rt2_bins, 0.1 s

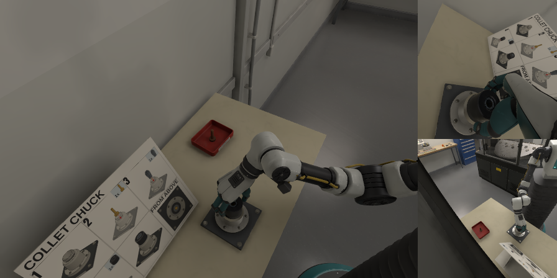R 547 -269 101, 0 -1 -100, 89 46 -1, 66, tips 15 6 124, 24 87 125, 6 87 125, -10 40 66, -22 40 59. Base. Camera 606 73 815, 1 -65 -76, -100 3 -3

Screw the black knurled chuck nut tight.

0 127 128 128 128 129 168 80 128 128 128 128 128 128 128 128 128 128 128 128 128 128 128 128 128 128
